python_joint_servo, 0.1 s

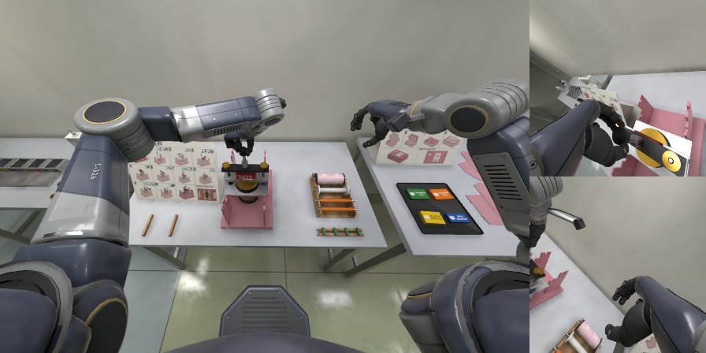R joints 71 76 -58 112 71 -75 18, 502 -271 1192, 25 7 -97, 93 25 26, 43, tips 14 18 125, 24 75 125, 6 76 125, -10 40 66, -21 39 60. L joints 8 95 -96 72 63 -103 112, 569 76 1070, -3 2 -100, -62 -79 0, 25, tips 15 -26 124, 25 -66 126, 6 -66 126, -10 -40 66, -21 -39 60. Torso joints 655. Base. Head 0 52. Camera 109 -2 1509, 61 0 -79, 0 -100 0
right.servo_j([1.244, 1.335, -1.016, 1.952, 1.238, -1.305, 0.319])
right.gripper.move(0.043)
right.move_thumb(0.014, 0.018, 0.125)
right.move_index(0.024, 0.075, 0.125)
right.move_middle(0.006, 0.076, 0.125)
right.move_ring(-0.010, 0.040, 0.066)
right.move_little(-0.021, 0.039, 0.060)
left.servo_j([0.135, 1.653, -1.674, 1.251, 1.101, -1.793, 1.957])
left.gripper.move(0.025)
left.move_thumb(0.015, -0.026, 0.124)
left.move_index(0.025, -0.066, 0.126)
left.move_middle(0.006, -0.066, 0.126)
left.move_ring(-0.010, -0.040, 0.066)
left.move_little(-0.021, -0.039, 0.060)
torso.move(0.655)
base.move(0.000, 0.000, 0.000)
head.move(0.000, 0.908)

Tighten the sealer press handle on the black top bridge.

right.move_thumb(0.015, 0.018, 0.125)
right.move_index(0.024, 0.076, 0.125)
left.servo_j([0.170, 1.657, -1.674, 1.308, 1.083, -1.748, 1.896])
left.gripper.move(0.011)
left.move_thumb(0.017, -0.038, 0.120)
left.move_index(0.023, -0.063, 0.123)
left.move_middle(0.006, -0.063, 0.123)
left.move_ring(-0.010, -0.040, 0.064)
left.move_little(-0.021, -0.039, 0.058)
head.move(-0.003, 0.906)
